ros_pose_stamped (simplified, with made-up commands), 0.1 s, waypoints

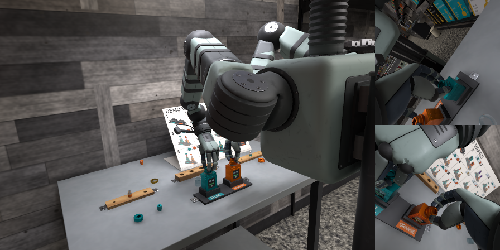R 404 -49 107, 0 1 -100, 99 -13 0, 15, tips 8 26 103, 21 52 104, 5 54 105, -8 36 47. L 404 62 106, -1 0 -100, 99 -14 -1, 16, tips 20 -26 104, 20 -55 106, 4 -52 105, -9 -36 47. Base. Camera -240 497 451, 85 -48 -24, -50 -86 -7
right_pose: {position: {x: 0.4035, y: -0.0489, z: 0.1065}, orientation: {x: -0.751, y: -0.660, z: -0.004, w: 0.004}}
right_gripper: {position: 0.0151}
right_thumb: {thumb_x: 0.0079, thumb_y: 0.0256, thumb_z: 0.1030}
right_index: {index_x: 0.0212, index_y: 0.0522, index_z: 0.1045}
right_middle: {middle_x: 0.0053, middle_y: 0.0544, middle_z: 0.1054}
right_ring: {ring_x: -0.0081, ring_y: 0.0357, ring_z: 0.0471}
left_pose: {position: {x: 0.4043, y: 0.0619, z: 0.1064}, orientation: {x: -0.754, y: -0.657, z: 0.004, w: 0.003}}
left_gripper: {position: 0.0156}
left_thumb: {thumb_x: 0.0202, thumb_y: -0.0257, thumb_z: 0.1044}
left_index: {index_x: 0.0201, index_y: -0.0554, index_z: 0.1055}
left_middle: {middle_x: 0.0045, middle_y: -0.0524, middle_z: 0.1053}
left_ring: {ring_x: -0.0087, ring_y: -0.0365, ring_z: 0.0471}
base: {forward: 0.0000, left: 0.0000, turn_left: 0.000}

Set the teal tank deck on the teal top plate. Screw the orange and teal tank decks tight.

right_pose: {position: {x: 0.4040, y: -0.0491, z: 0.1050}, orientation: {x: -0.761, y: -0.649, z: -0.003, w: 0.001}}
right_gripper: {position: 0.0001}
right_thumb: {thumb_x: 0.0173, thumb_y: 0.0439, thumb_z: 0.0963}
right_index: {index_x: 0.0187, index_y: 0.0430, index_z: 0.1011}
right_middle: {middle_x: 0.0050, middle_y: 0.0415, middle_z: 0.0995}
right_ring: {ring_x: -0.0081, ring_y: 0.0350, ring_z: 0.0477}
left_pose: {position: {x: 0.4044, y: 0.0630, z: 0.1052}, orientation: {x: -0.760, y: -0.650, z: 0.003, w: 0.004}}
left_gripper: {position: 0.0004}
left_thumb: {thumb_x: 0.0083, thumb_y: -0.0483, thumb_z: 0.0953}
left_index: {index_x: 0.0183, index_y: -0.0423, index_z: 0.1013}
left_middle: {middle_x: 0.0052, middle_y: -0.0432, middle_z: 0.1014}
left_ring: {ring_x: -0.0087, ring_y: -0.0366, ring_z: 0.0471}
base: {forward: 0.0001, left: 0.0001, turn_left: 0.000}
